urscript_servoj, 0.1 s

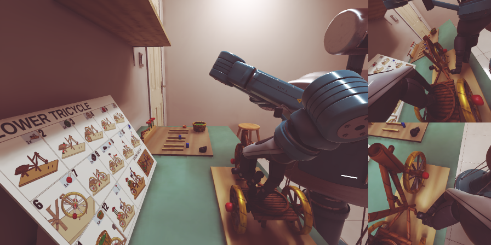R joints 132 16 -112 125 85 -83 -90, 488 -98 849, 83 0 -56, -51 -39 -76, 0, tips 14 40 125, 17 50 125, 7 44 70. L joints 110 -7 -80 37 117 -80 -63, 596 -96 891, 1 -2 -100, 29 96 -1, 0, tips 14 -39 124, 16 -58 125, 6 -44 74. Torso joints 136. Base. Camera 923 10 1121, -69 -67 -25, -69 72 -1
servoj([2.3027, 0.2841, -1.9626, 2.1825, 1.4756, -1.4557, -1.5686]) # right
rq_move(255) # right
set_thumb([0.014, 0.040, 0.125]) # right
set_index([0.017, 0.050, 0.125]) # right
set_middle([0.007, 0.044, 0.070]) # right
servoj([1.9173, -0.1267, -1.3948, 0.6479, 2.0392, -1.3883, -1.1071]) # left
rq_move(255) # left
set_thumb([0.014, -0.039, 0.124]) # left
set_index([0.016, -0.058, 0.125]) # left
set_middle([0.006, -0.044, 0.074]) # left
set_torso([0.136])
set_base([0.000, 0.000, 0.0000])

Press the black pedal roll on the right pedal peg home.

servoj([2.3009, 0.3097, -1.9742, 2.1693, 1.4640, -1.4538, -1.5932]) # right
set_thumb([0.016, 0.052, 0.121]) # right
set_index([0.018, 0.040, 0.121]) # right
servoj([1.8943, -0.1360, -1.4070, 0.6308, 2.0293, -1.3895, -1.1241]) # left
rq_move(246) # left
set_thumb([0.014, -0.033, 0.125]) # left
set_index([0.016, -0.061, 0.126]) # left
set_torso([0.135])
set_base([0.000, 0.000, -0.0003])
